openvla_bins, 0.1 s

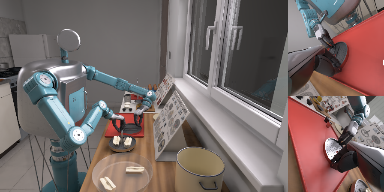R -157 224 1166, 13 95 28, 86 -25 45, 0, tips 15 39 124, 21 52 126, 4 52 126. L -40 200 1251, -3 99 16, 70 -9 71, 0, tips 15 -39 124, 21 -52 125, 4 -53 125. Base. Camera 573, 1 -96 -29

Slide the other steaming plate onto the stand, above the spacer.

128 127 127 128 128 128 1 128 128 128 128 128 128 128 127 128 128 127 128 128 128 128 0 128 128 128 128 128 128 128 128 128 128 128 128
